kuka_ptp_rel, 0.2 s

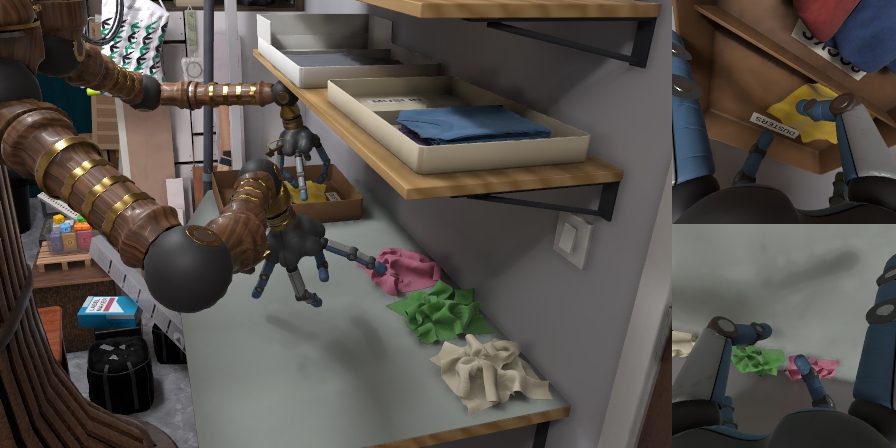R joints 55 72 -107 129 41 -79 15, 612 -149 892, 43 7 -90, 36 90 25, 54, tips 0 -37 179, 145 0 158, 0 37 179, -146 0 157. L joints 74 65 -88 96 59 -83 9, 705 515 883, 24 3 -97, -95 23 -22, 54, tips 0 37 179, 145 0 159, 0 -37 179, -146 0 158. Torso joints 351. Camera 379 -1275 1552, 21 89 -41, 98 -22 3

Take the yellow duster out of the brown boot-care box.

L: PTP_REL {A1 -4.68, A2 1.53, A3 1.05, A4 -7.24, A5 3.79, A6 -2.56, A7 -3.15}
